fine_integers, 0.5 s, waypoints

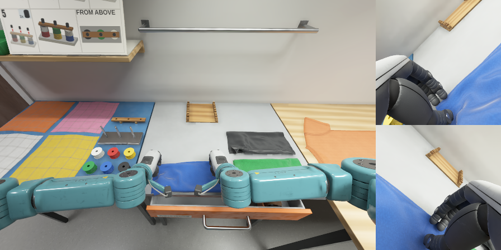R 460 -97 778, 21 0 -98, 98 -1 21, 16, tips 15 33 124, 21 64 125, 4 64 125. L 459 119 779, 21 0 -98, -98 1 -21, 17, tips 15 -32 124, 21 -64 125, 4 -64 125. Base. Head 0 45. Camera 178 0 1292, 71 0 -71, 0 -100 0
46042,-9715,77816,21267,20954,2262,1640,1469,3274,12357,2111,6429,12527,421,6399,12537,45863,11881,77920,-20942,21256,-2260,1730,1470,-3202,12354,2101,-6421,12548,404,-6442,12497,0,0,0,10,7846

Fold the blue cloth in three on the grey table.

42810,-10753,77253,21269,20968,2121,3166,1365,1815,12564,2105,6417,12582,429,6380,12494,42708,10836,77358,-20953,21307,-2108,3150,1619,-1847,12610,2100,-6440,12602,405,-6451,12501,-29,-24,-2,26,7840
